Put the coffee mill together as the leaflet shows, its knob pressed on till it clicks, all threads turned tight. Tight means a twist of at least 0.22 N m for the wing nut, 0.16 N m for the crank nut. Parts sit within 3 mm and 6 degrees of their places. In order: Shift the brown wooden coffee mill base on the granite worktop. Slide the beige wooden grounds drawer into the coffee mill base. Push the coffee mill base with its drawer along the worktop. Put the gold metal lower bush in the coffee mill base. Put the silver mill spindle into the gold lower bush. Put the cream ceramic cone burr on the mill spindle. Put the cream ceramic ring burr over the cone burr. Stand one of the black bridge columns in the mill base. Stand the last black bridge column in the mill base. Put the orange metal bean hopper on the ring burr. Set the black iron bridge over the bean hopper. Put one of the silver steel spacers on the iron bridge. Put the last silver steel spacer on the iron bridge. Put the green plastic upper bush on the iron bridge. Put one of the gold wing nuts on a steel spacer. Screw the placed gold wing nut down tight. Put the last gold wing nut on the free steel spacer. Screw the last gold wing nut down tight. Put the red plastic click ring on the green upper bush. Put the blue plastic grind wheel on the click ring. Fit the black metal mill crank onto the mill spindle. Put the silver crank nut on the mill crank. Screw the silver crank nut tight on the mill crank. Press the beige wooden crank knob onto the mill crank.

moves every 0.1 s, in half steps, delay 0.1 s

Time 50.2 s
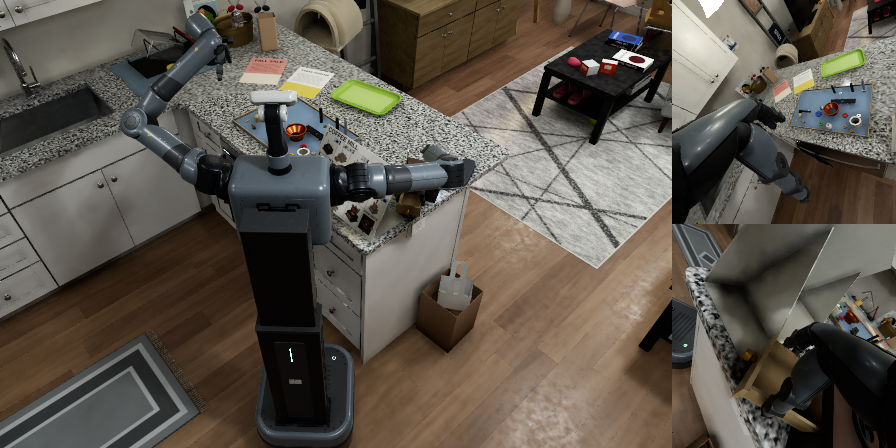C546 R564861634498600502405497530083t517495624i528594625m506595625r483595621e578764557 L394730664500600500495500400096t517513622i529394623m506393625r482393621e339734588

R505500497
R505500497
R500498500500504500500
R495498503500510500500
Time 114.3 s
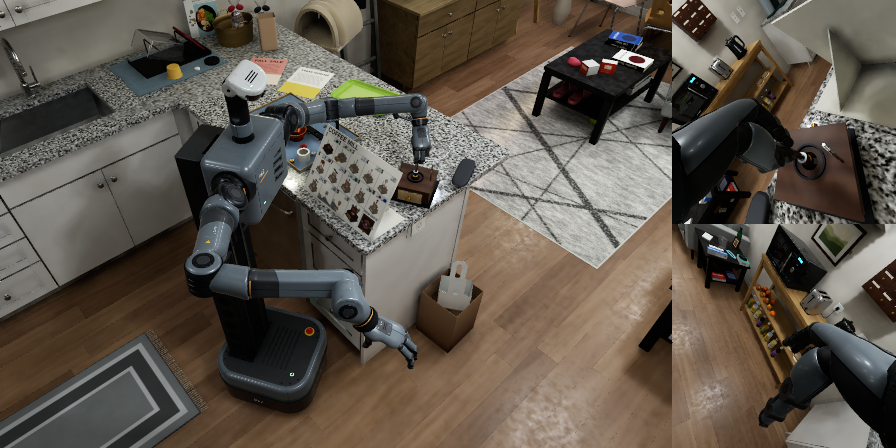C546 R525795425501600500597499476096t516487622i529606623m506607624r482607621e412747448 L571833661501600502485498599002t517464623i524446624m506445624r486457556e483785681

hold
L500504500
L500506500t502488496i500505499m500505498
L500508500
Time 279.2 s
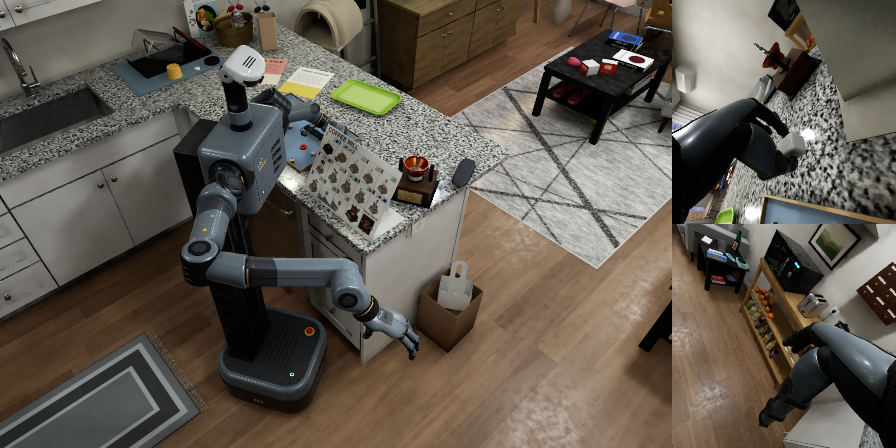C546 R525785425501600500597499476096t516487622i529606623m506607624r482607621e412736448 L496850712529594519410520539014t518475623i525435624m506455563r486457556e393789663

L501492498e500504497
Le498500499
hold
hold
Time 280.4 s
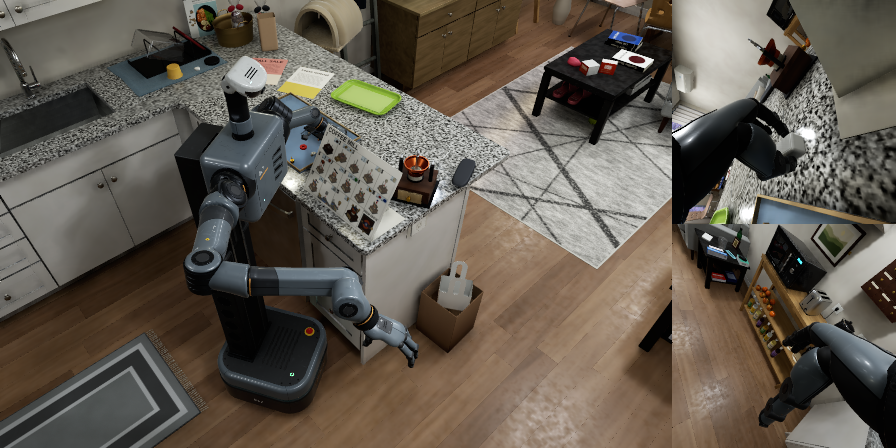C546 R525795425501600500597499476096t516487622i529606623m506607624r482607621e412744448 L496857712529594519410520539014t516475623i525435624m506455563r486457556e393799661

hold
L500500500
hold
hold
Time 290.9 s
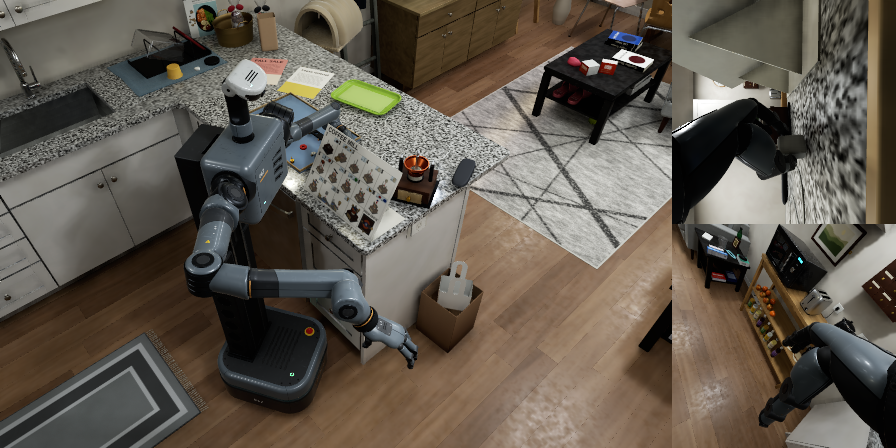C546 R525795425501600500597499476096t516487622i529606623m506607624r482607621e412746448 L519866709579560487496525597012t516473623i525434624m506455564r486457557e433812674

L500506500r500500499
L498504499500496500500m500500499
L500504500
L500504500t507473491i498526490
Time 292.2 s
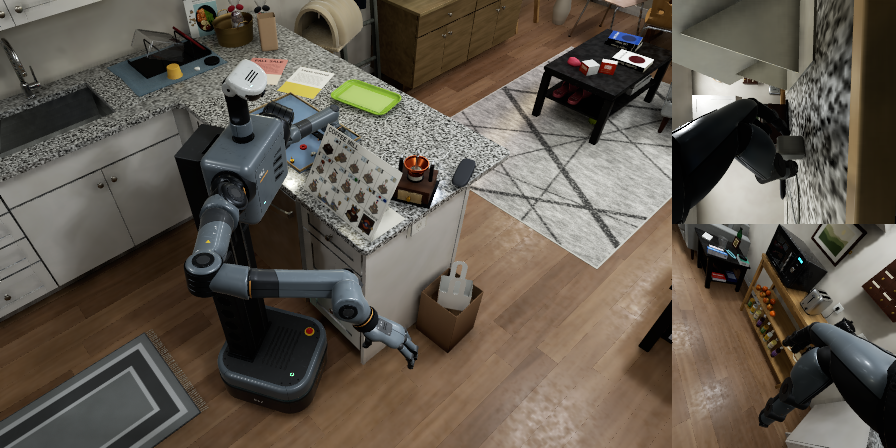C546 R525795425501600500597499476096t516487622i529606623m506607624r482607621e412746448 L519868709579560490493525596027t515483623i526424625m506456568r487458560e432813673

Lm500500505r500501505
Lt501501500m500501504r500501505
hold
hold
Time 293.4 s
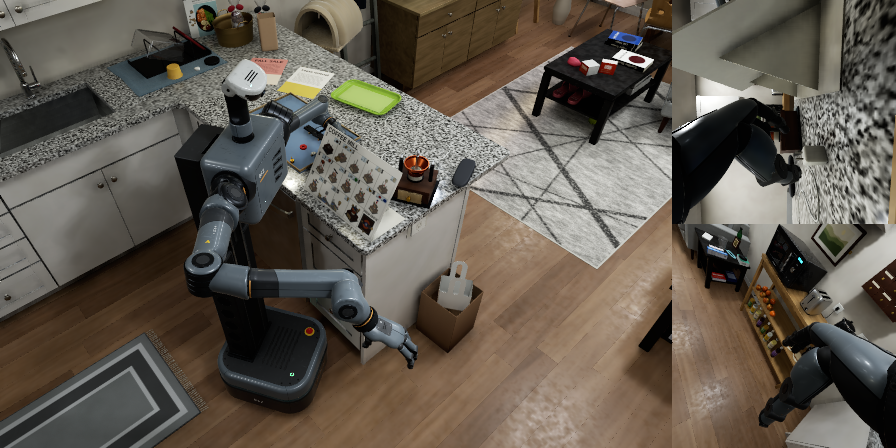C546 R525795425501600500597499476096t516487622i529606623m506607624r482607621e412746448 L508854711579560491492525596034t517489623i527419625m506456574r487460567e420810672

L496478502
L500494500
hold
L500500500
Li500499500
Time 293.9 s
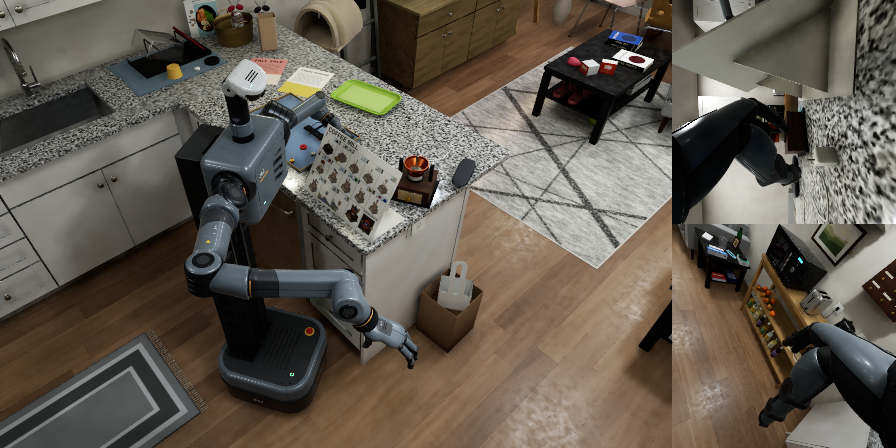C546 R525795425501600500597499476096t516487622i529606623m506607624r482607621e412746448 L507850711579560491492526596034t517489623i527419625m506456574r487460567e417809672

Lt500502501i500496501m500500505
Lt500510501i501488501m500498521
Lt500518500i502484500m500477541
Lt500520498i502480498m500445543
Lt500514498m500446527
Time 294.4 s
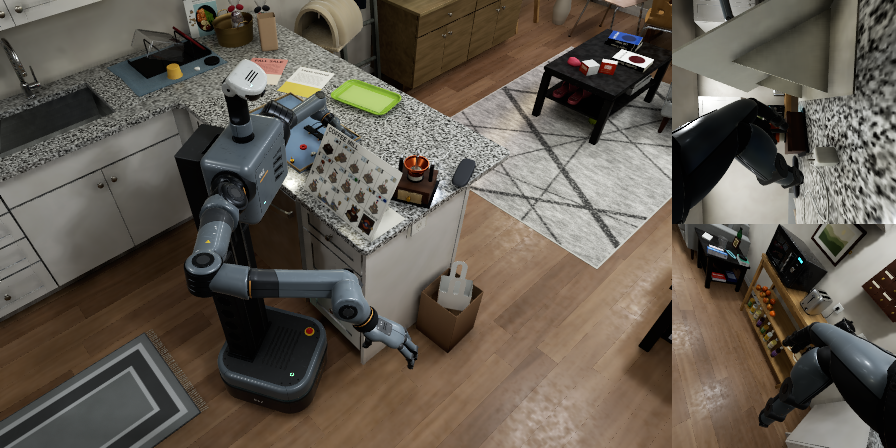C546 R525795425501600500597499476096t516487622i529606623m506607624r482607621e412746448 L507850711579560491492526596052t517499624i528408626m506453598r487460567e417809672

Lm500463508
Lm500482499
hold
hold
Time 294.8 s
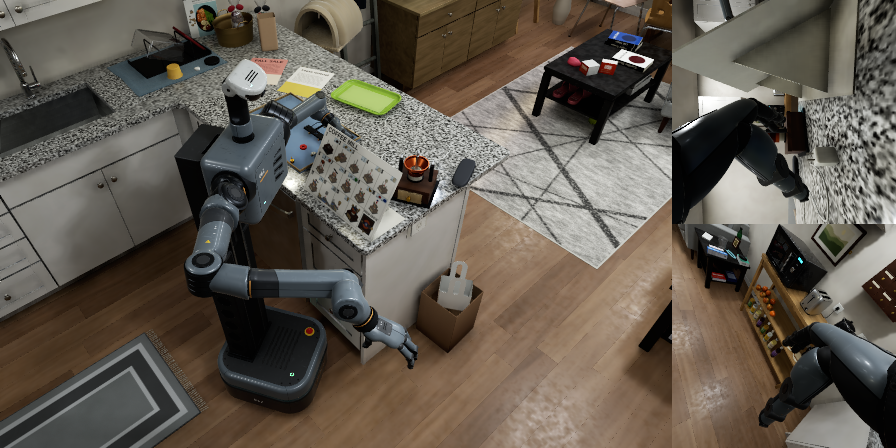C546 R525795425501600500597499476096t516487622i529606623m506607624r482607621e412746448 L507850711579560491492526596096t517512622i529395624m506397625r487460567e417809672

hold
hold
hold
L500488510500492503500t500490502i500504501m500506501
L500478523501482508500t500484502i499510501m500511501
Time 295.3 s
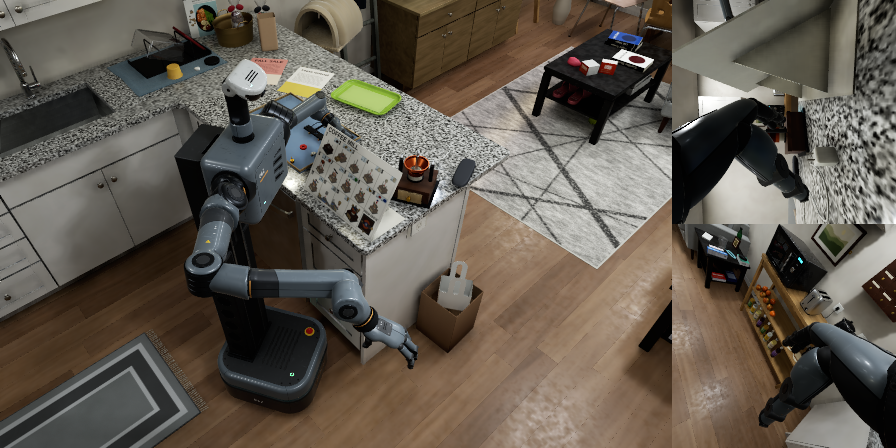C546 R525795425501600500597499476096t516487622i529606623m506607624r482607621e412746448 L507850711579561491491526596096t517512622i529396624m506393624r487460567e417809672

L499478533500470513500t500484501i499510500m500513500
L501484540500462516500t500489500i499508499m500511500
L498490547498456519500t500490500i499508499m500511500e473488496
L496494553496452520500t500492500i499511500m500512500e473486499
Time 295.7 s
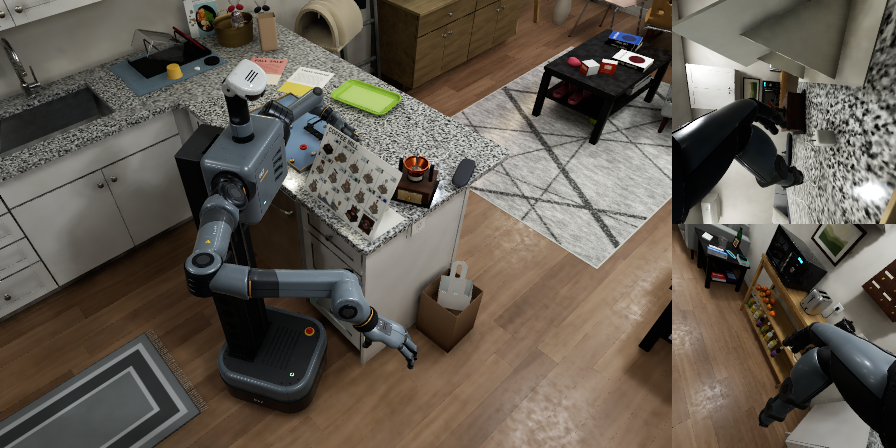C546 R525795425501600500597499476096t516487622i529606623m506607624r482607621e412746448 L507846720572569510465523591069t517494624i528409625m506408625r487460567e413808671

L493498556494450521500t500492500i499512500m500512500
L490500556491450521500t500490499i500502500m500502499r500500499
L485500557489450520500t500501500i500501500m500501500r500501500
L480502556491450518500t500499500i500503500m500503500r500501500
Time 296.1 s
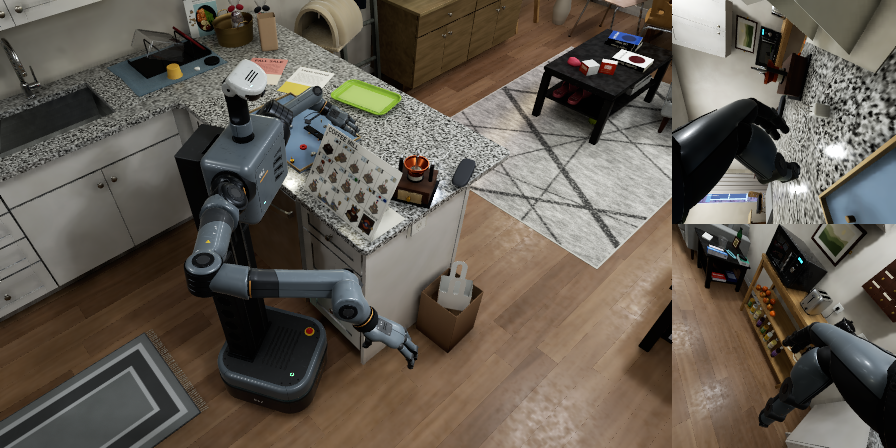C546 R525795425501600500597499476096t516487622i529606623m506607624r482607621e412746448 L505846733552580529431520570048t517483623i527418625m506418624r487460566e408805672

L476506552489450517500t501488498i499510499m500510499r500500498
L473508550485450516500t500499500i500501500m500502500r500499500
L467510548483450515500t500503500i500499500
L464510545484450513500
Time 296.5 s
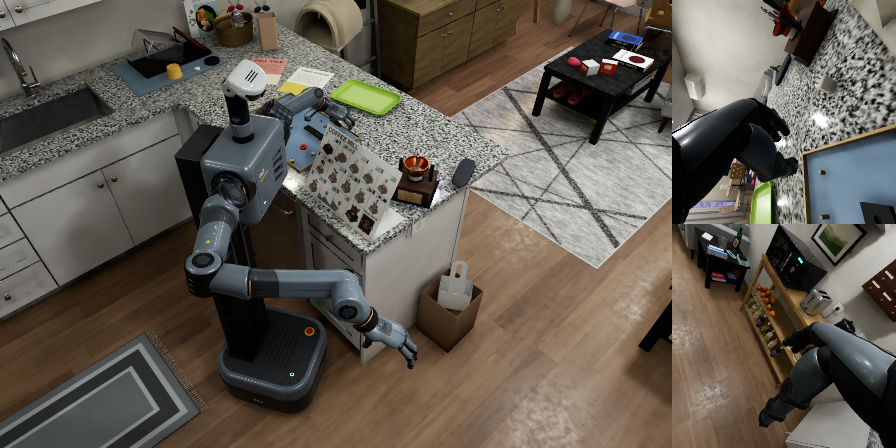C546 R525795425501600500597499476096t516487622i529606623m506607624r482607621e412746448 L498847745529589535408515537040t517479623i526423625m506424624r487460566e406803673

L459512541483450512500r500500501
L454514538480450509500
L450516534479450506500
L446518531481450505500
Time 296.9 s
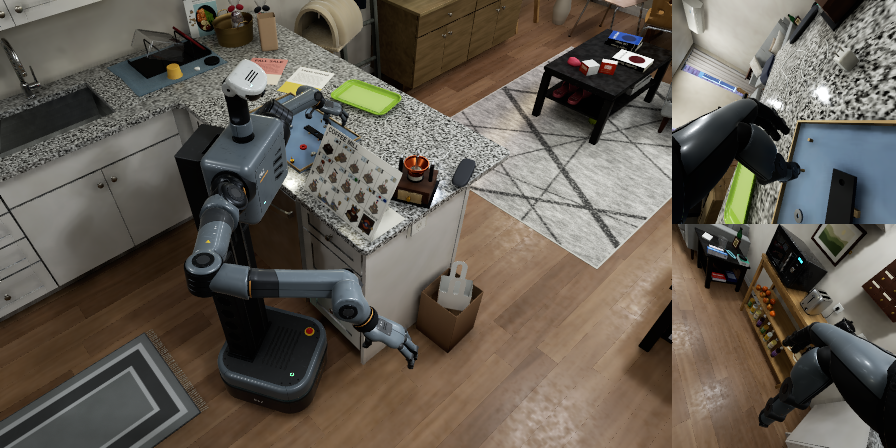C546 R525795425501600500597499476096t516487622i529606623m506607624r482607621e412746448 L488850753509595529401510498047t517485623i526422625m506421625r487459567e405802673

L445518527479450504500
L444518522479452501500
L445520520480452499500
L448522517480454499500
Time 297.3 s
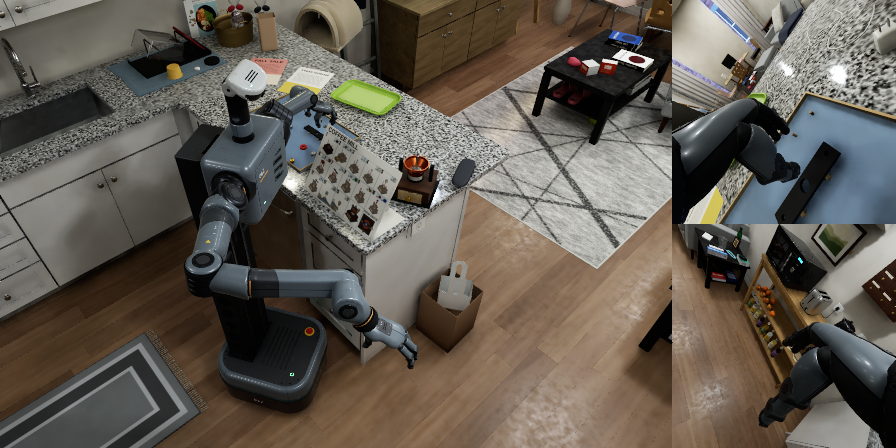C546 R525795425501600500597499476096t516487622i529606623m506607624r482607621e412746448 L476854759500599514408505460047t517485623i526422625m506421625r487459567e404803671

L458524510483460496500
L469520506488468496500
L479518504491480498500
L487516503496490499500
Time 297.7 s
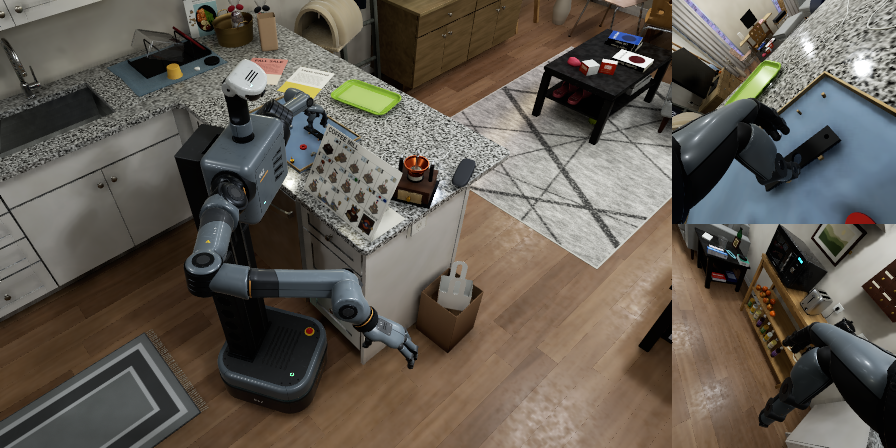C546 R525795425501600500597499476096t516487622i529606623m506607624r482607621e412746448 L467859760500600502423501436047t517485623i526422625m506421625r487459567e404805668

L494510501
hold
L500500500
hold
hold
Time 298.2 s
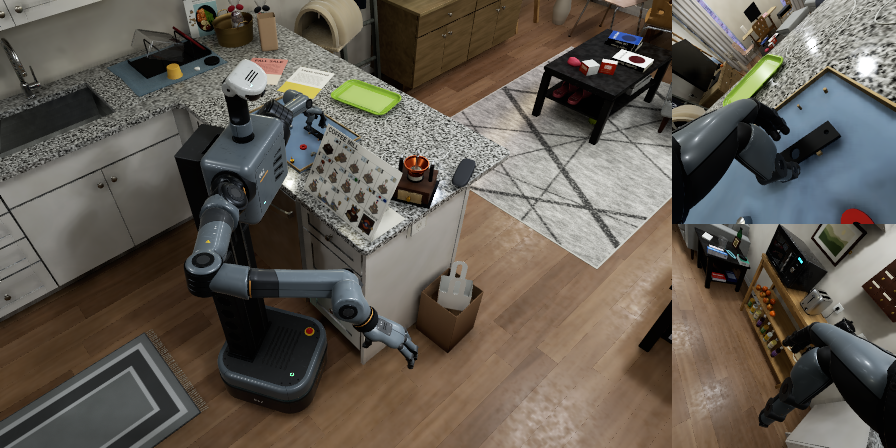C546 R525795425501600500597499476096t516487622i529606623m506607624r482607621e412746448 L466861761500600501425501434047t517485623i526422625m506421625r487459567e405806668

L500508500
L502516501499500502500
L502526501
L500532500
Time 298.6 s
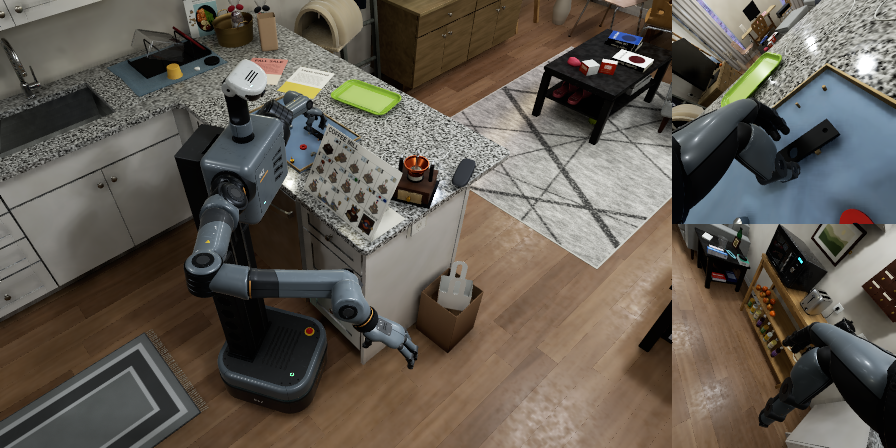C546 R525795425501600500597499476096t516487622i529606623m506607624r482607621e412746448 L466863761500600500425500434047t517485623i526422625m506421625r487459567e405806668

L498526499
L500514500
L500506500
hold
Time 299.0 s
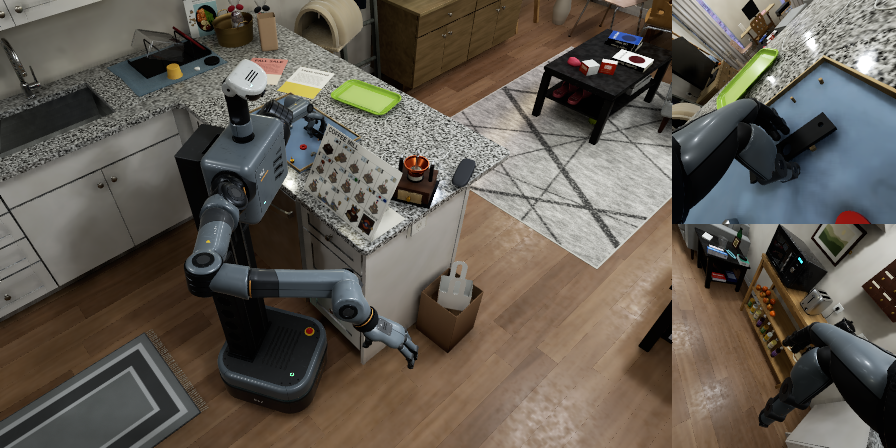C546 R525795425501600500597499476096t516487622i529606623m506607624r482607621e412746448 L466868761500600500425500434047t517485623i526422625m506421625r487459567e407808668

hold
Lt500497500i500503500m500503500
Lt500495500i500505500m500505500
Lt500495500m500505500
Lt500496500i500505500m500505500
Lt500496500i500505500m500505500
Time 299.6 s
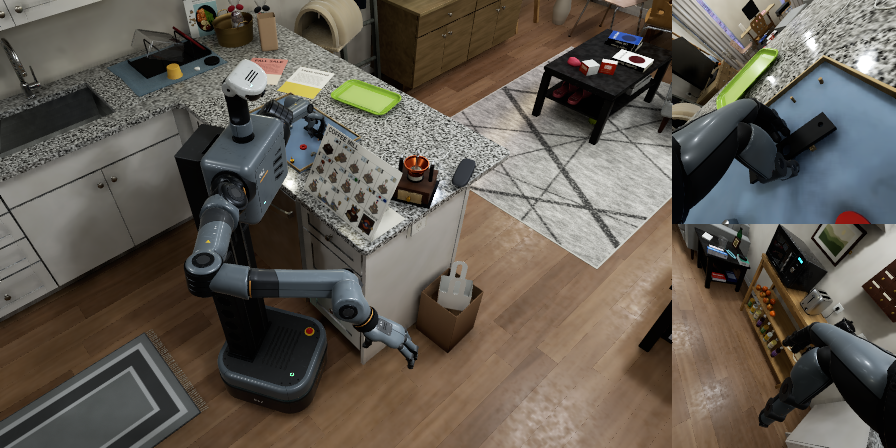C546 R525795425501600500597499476096t516487622i529606623m506607624r482607621e412746448 L466868761500600500425500434039t517481623i526426625m506426625r487459567e407808668

Li500505500m500505500
Lt500497500i500505500m500505500
Lt500496500i500505500m500505500
Lt500498500i500502500m500501500
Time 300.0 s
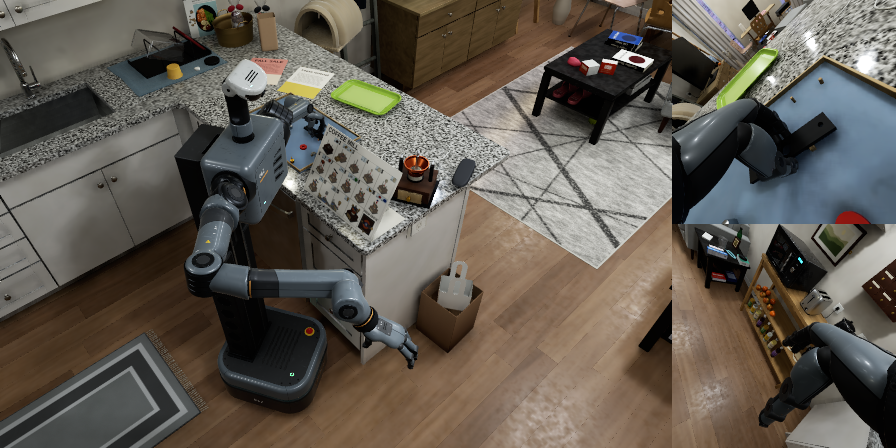C546 R525795425501600500597499476096t516487622i529606623m506607624r482607621e412746448 L466868761500600500425500434029t517478624i525432625m506432625r487459567e407808668

Lt501492499i500503499m500503499r500500498
Lt501486497i500506498m500506497r500500497
Lt501484496i499507498m500507497
Lt501484496i499509498m500509497r500500497
Lr500500497
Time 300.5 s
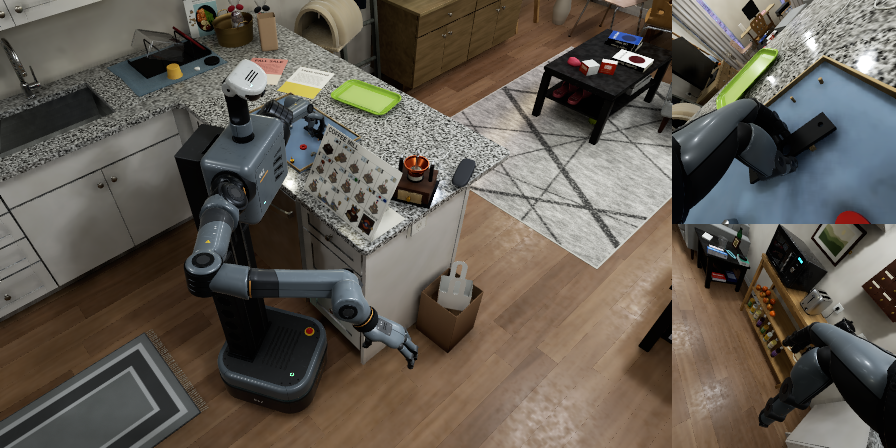C546 R525795425501600500597499476096t516487622i529606623m506607624r482607621e412746448 L466868761500600500425500434027t517476623i525432625m506432624r487459564e407808668

Lr500500497
Lr500500497
hold
L500498500r500499497
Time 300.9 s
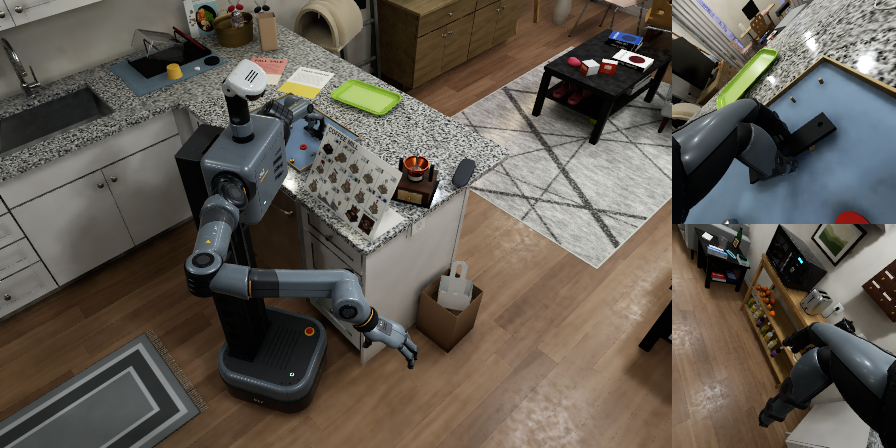C546 R525795425501600500597499476096t516487622i529606623m506607624r482607621e412746448 L466868761500600500425500434027t517476623i525433625m506432624r487459560e407808668

R500490500e500492500 L500490500e501494498
R500476500e500476500 L500476500e501478498
R500460500e500462500 L500458500r500499498e498462499
R498452499e500458500 L500446500e494456501
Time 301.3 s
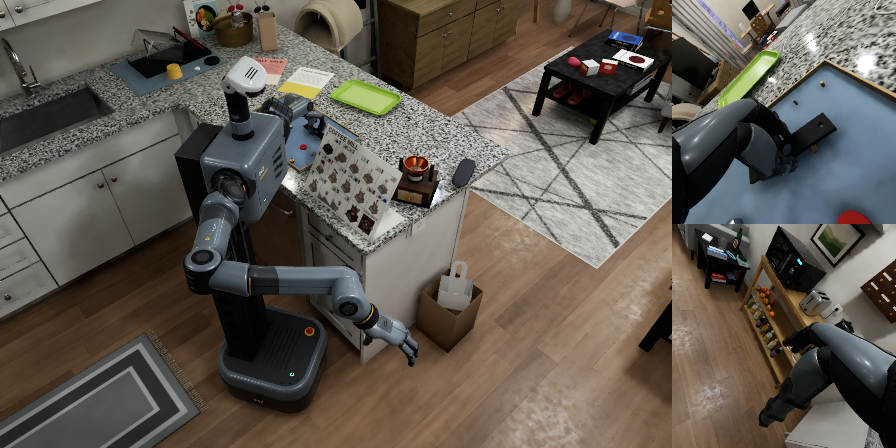C546 R525792425501600500597499476096t516487622i529606623m506607624r482607621e412744448 L466865761499600500425500434027t517476624i525433625m506432625r487458558e407806668

R498454499e500460500 L498448499e494458501
R498460499e500462500 L498454499e498460499
R500462500e500460500 L500460500e500460500
R501462498e500460500 L502460501e500460500
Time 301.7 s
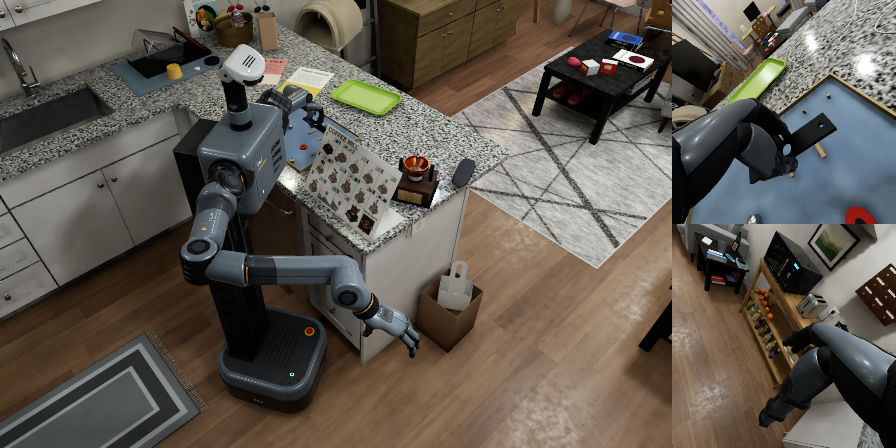C546 R525781425501600500597499476096t516487622i529606623m506607624r482607621e412735448 L466854761500600500425500434027t517476624i525433625m506432625r486458556e406796668

R501464498e500462500 L500462500e500462500
R500472500e500464500 L498470499e503464500
Re500478500 L498486499e504478498
R498498499 Le503492500
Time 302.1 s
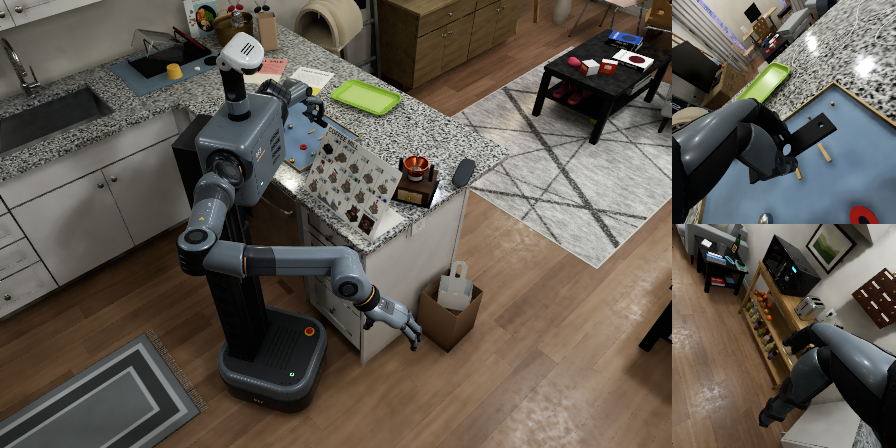C546 R525774425501600500597499476096t516487622i529606623m506607624r482607621e413726448 L466847761499600500425500434027t517476624i525433625m506433625r486458556e407788668

hold
hold
hold
L500480500
R498500499 L501462498
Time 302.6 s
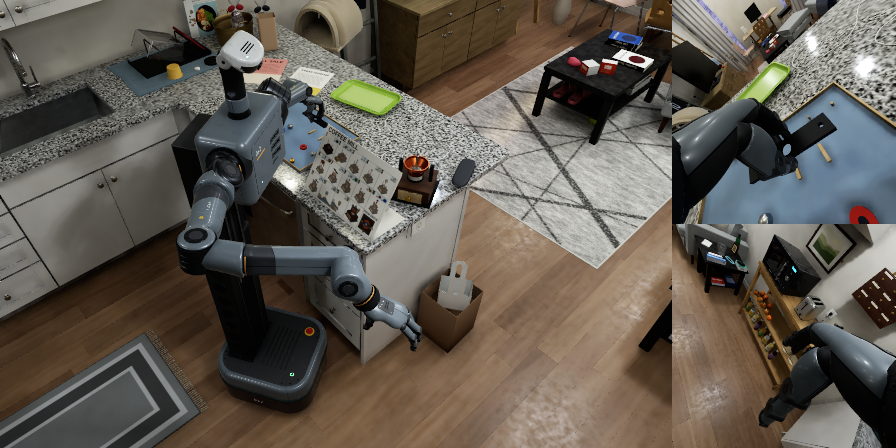C546 R525774425501600500597499476096t516487622i529606623m506607624r482607621e412725448 L466847761500600500425500434027t517476624i525433625m506432625r486458556e407787668

L509448489500504500500
L519442479500514500500
L537450463500532500500
L554462449500548500500
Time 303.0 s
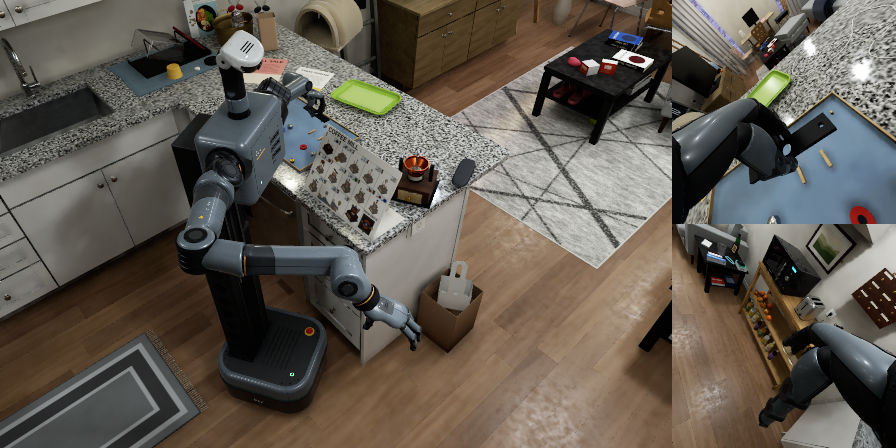C546 R525774425501600500597499476096t516487622i529606623m506607624r482607621e412725448 L468837759500600500422500438027t517476624i525433625m506433625r486458556e404784668

L565468439500556500500
L571468434498558499500
L577472431498556499500
L578472429500554500500
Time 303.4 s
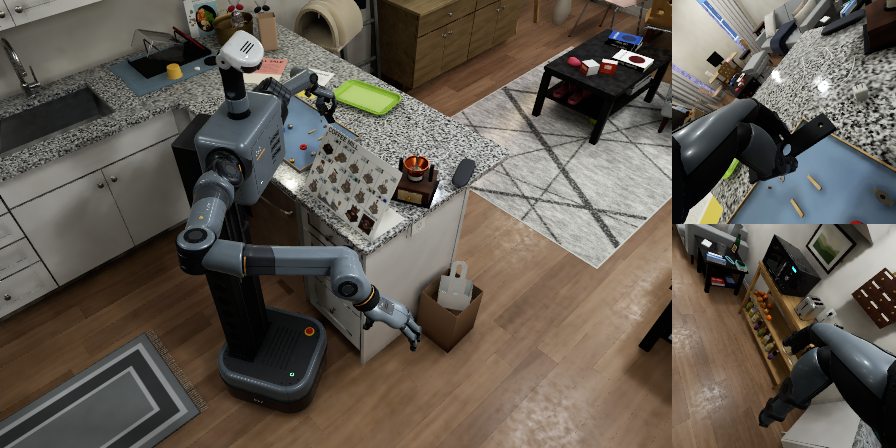C546 R525774425501600500597499476096t516487622i529606623m506607624r482607621e412725448 L482830746499600501404500473027t517476624i525433625m506433625r486458556e403781671

L576474428500554500500
L578476426498552499500
L579478428498550499500
L578478429497550500500
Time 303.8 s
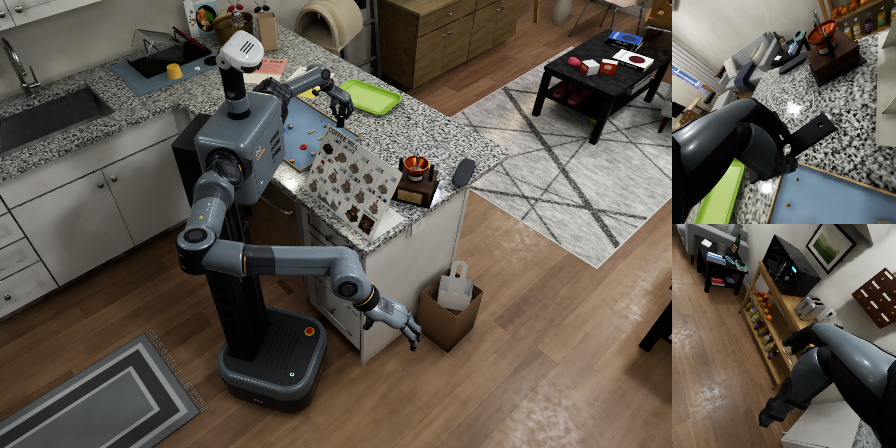C546 R525774425501600500597499476096t516487622i529606623m506607624r482607621e412725448 L499825730500600501401500514027t517476624i525433625m506433625r486458556e409779677

L576478428499550502500
L576480428500550500500
L576480428498550499500
L576480428498548499500
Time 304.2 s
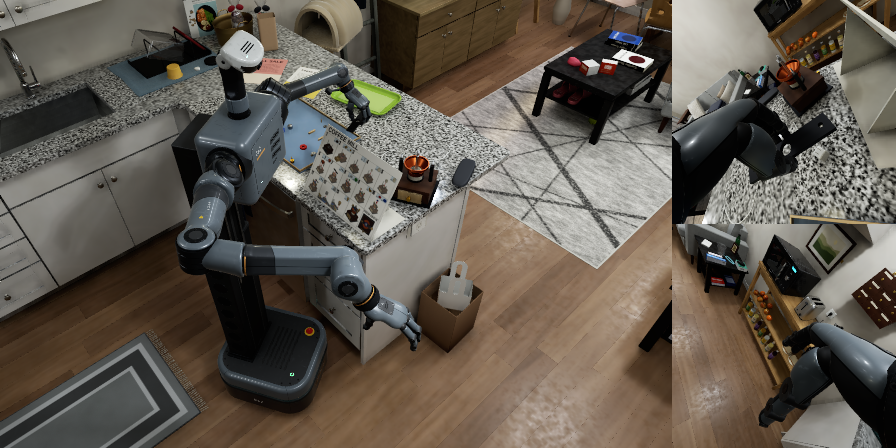C546 R525774425501600500597499476096t516487622i529606623m506607624r482607621e412725448 L516821714499600501414499550027t517476624i525433625m506433625r486458556e420777684

L578482429500548500500
L578484429500550500500
L578484426500550500500
L578484426498550499500
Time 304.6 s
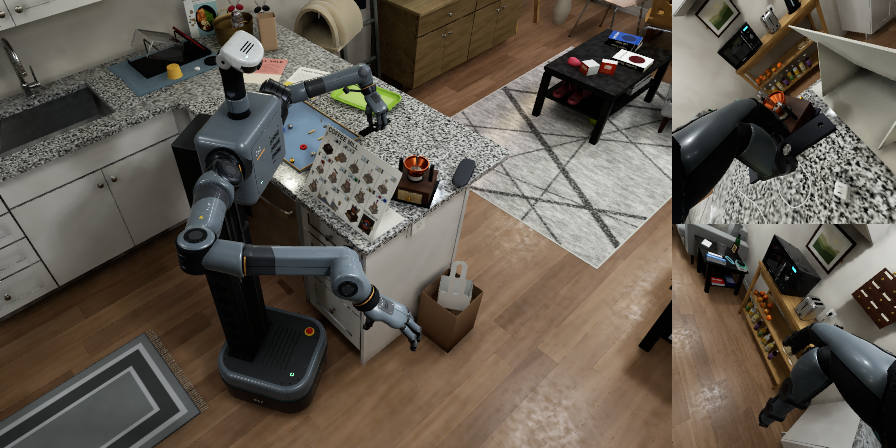C546 R525774425501600500597499476096t516487622i529606623m506607624r482607621e412725448 L533818698499600501439499579027t517476624i525433625m506433625r486458556e438775689

L578486426498552499500
L576486428501552498500
L576488428501554498500
L575490429500554500500
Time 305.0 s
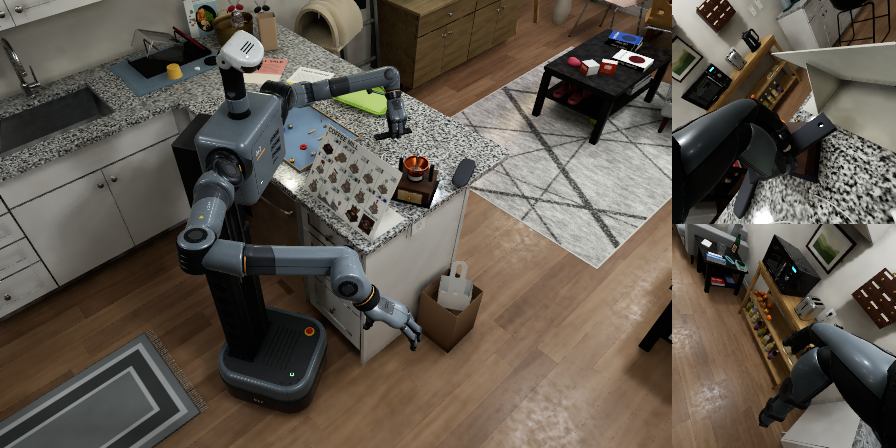C546 R525774425501600500597499476096t516487622i529606623m506607624r482607621e412725448 L550815682500600501474499597027t517476624i525433625m506433625r486458556e462772688

L570494436498554499500
L563496441498552499500
L549498452501544498500
L535500464501536498500
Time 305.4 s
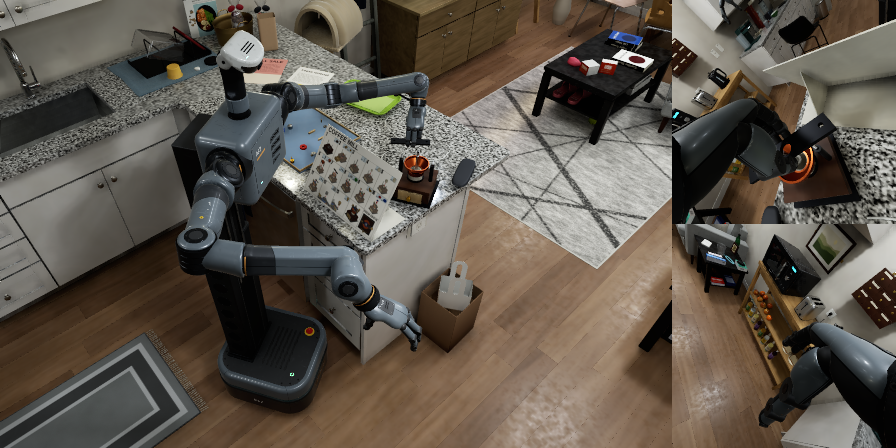C546 R525775425501600500597499476096t516487622i529606623m506607624r482607621e412725448 L565815667499600500516500599027t517476624i525433625m506433625r486458556e487767676

L522506476501524498500
L514506486501512498500
L505504494
L500500500500502500500
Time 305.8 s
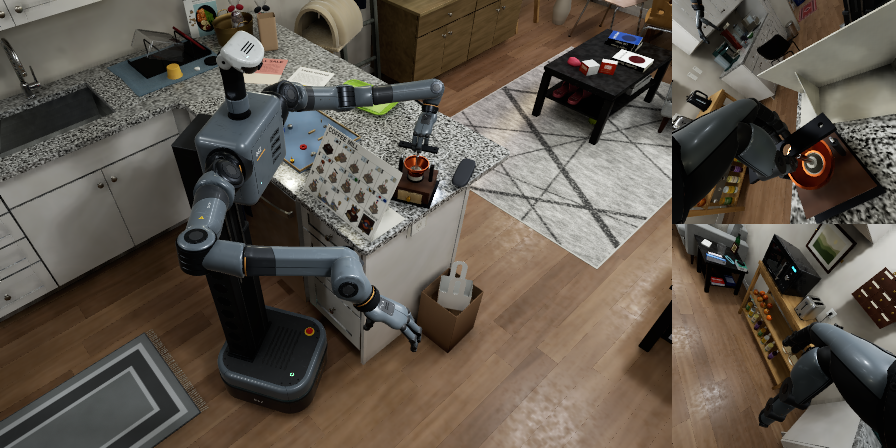C546 R525775425501600500597499476096t516487622i529606623m506607624r482607621e412725448 L571817662500600501535499594027t517476624i525433625m506433625r486458556e498764667

hold
hold
L500498497
L498500499499500502500t502484496
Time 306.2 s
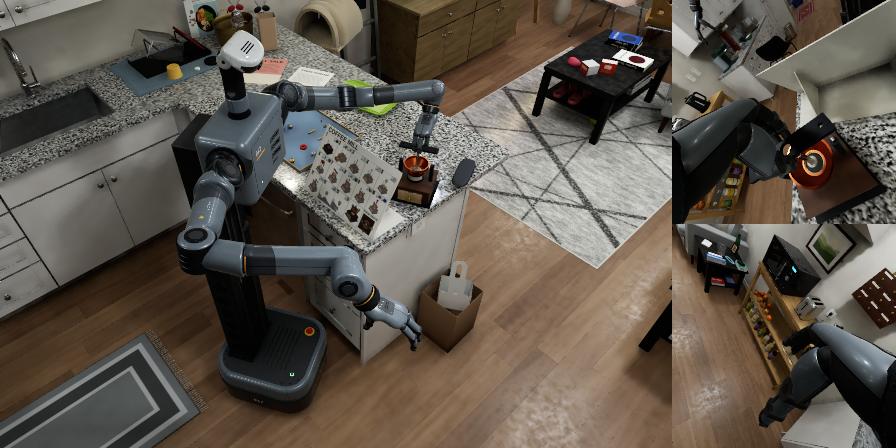C546 R525774425501600500597499476096t516487622i529606623m506607624r482607621e412725448 L572817662500600501536499593027t517476624i525433625m506433625r486458556e498764667

L498502499497500503500
L498504499
L498514499
L498526499
